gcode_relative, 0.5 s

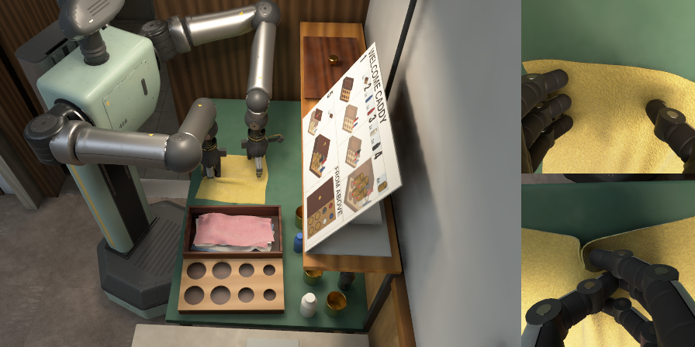R 308 107 820, -1 1 -100, -46 89 1, 0, tips 0 0 140, 23 -6 143, 0 9 148, -23 -7 143. L 430 219 818, -1 1 -100, 57 -82 -1, 67, tips 0 43 145, 23 -43 146, 0 -41 146, -23 -40 146. Base. Camera 908 -696 2065, -28 55 -78, 89 45 0

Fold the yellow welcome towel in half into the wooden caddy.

T2 G91 G1 X0.7 Y0.0 Z5.9 A0.0 B0.0 C0.0 S64.5
T2 M100 (thumb) 0.0 -1.0 -0.2
T2 M100 (index) 0.0 1.9 0.4
T2 M100 (middle) 0.0 1.4 0.0
T2 M100 (ring) 0.0 -1.3 0.9
